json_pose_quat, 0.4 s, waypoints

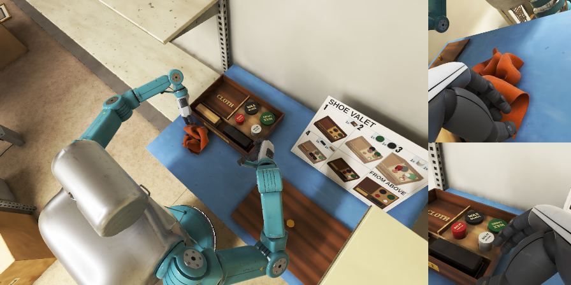R 536 -159 182, 0 56 -83, 100 -1 0, 47, tips 15 16 125, 21 78 125, 4 78 126. L 539 214 35, -4 -6 -100, 53 84 -7, 11, tips 15 -34 124, 21 -60 125, 4 -60 125. Base. Camera 249 -313 987, 26 33 -91, 61 -78 -11
{"right": {"position": [0.536, -0.159, 0.182], "rotation": [0.208, -0.679, -0.673, -0.208], "gripper": 0.047, "thumb": [0.015, 0.016, 0.125], "index": [0.021, 0.078, 0.125], "middle": [0.004, 0.078, 0.126]}, "left": {"position": [0.539, 0.214, 0.035], "rotation": [0.009, -0.278, -0.960, 0.036], "gripper": 0.011, "thumb": [0.015, -0.034, 0.124], "index": [0.021, -0.060, 0.125], "middle": [0.004, -0.060, 0.125]}, "base": [0.000, 0.000, 0.000]}

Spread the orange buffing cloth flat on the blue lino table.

{"right": {"position": [0.537, -0.159, 0.182], "rotation": [0.215, -0.680, -0.671, -0.205], "index": [0.021, 0.076, 0.125]}, "left": {"position": [0.542, 0.197, 0.039], "rotation": [0.019, -0.281, -0.957, 0.072], "gripper": 0.007, "thumb": [0.015, -0.035, 0.124], "index": [0.021, -0.058, 0.125], "middle": [0.004, -0.058, 0.125]}}
